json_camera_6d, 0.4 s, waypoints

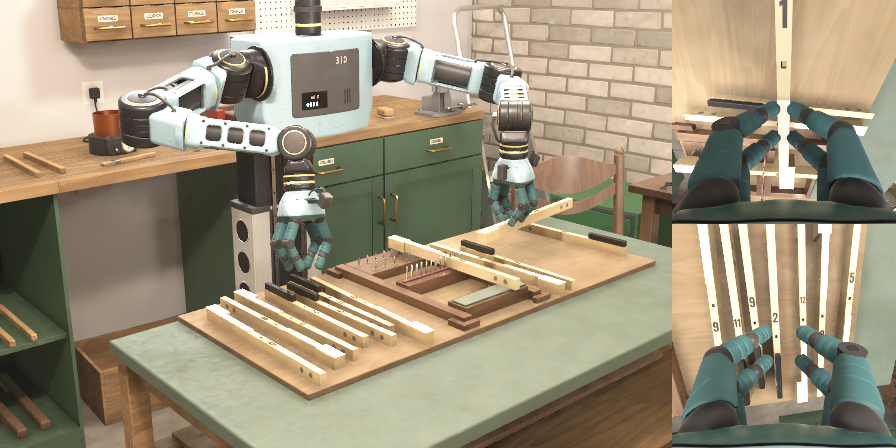R -60 72 1605, 6 100 2, -80 6 -60, 24, tips 19 -20 131, 19 20 131, -19 20 131, -19 -21 131. L 379 -14 1864, 3 96 29, 70 18 -69, 6, tips 19 11 130, 19 -12 131, -19 -11 131, -19 11 131. Base. Camera 652, -2 -96 -29
{"right": {"position": [-0.060, 0.072, 1.605], "rotation": [0.602, -0.015, -0.799, -0.797, 0.058, -0.601], "gripper": 0.024, "thumb": [0.019, -0.020, 0.131], "index": [0.019, 0.020, 0.131], "middle": [-0.019, 0.020, 0.131], "ring": [-0.019, -0.021, 0.131]}, "left": {"position": [0.379, -0.014, 1.864], "rotation": [0.710, -0.226, 0.667, 0.703, 0.181, -0.687], "gripper": 0.006, "thumb": [0.019, 0.011, 0.130], "index": [0.019, -0.012, 0.131], "middle": [-0.019, -0.011, 0.131], "ring": [-0.019, 0.011, 0.131]}, "base": [0.000, 0.000, 0.000]}

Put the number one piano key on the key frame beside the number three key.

{"right": {"position": [-0.137, 0.106, 1.543], "rotation": [0.595, -0.084, -0.800, -0.801, 0.021, -0.598], "gripper": 0.025, "thumb": [0.019, -0.020, 0.131], "index": [0.019, 0.020, 0.131], "middle": [-0.019, 0.021, 0.131], "ring": [-0.019, -0.021, 0.131]}, "left": {"position": [0.315, -0.011, 1.859], "rotation": [0.993, -0.062, 0.100, 0.114, 0.287, -0.951], "gripper": 0.000, "thumb": [0.019, -0.011, 0.117], "index": [0.019, 0.025, 0.105], "middle": [-0.019, 0.026, 0.105], "ring": [-0.019, -0.025, 0.105]}, "base": [0.000, 0.000, 0.000]}
